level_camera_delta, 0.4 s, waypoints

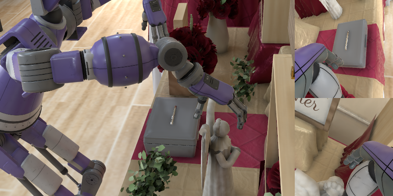R 131 641 947, 4 99 15, 97 0 -25, 94, tips 15 -7 124, 21 101 125, 4 101 125, -12 102 122. L -35 655 1497, -13 96 25, -41 -29 87, 96, tips 15 12 123, 21 -105 124, 4 -106 125, -13 -106 122. Camera 928, -4 52 85, 100 7 0

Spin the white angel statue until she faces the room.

R500538501500500500500t501500500m500500500r500500500 L500500500t500500500i500500500m500500500
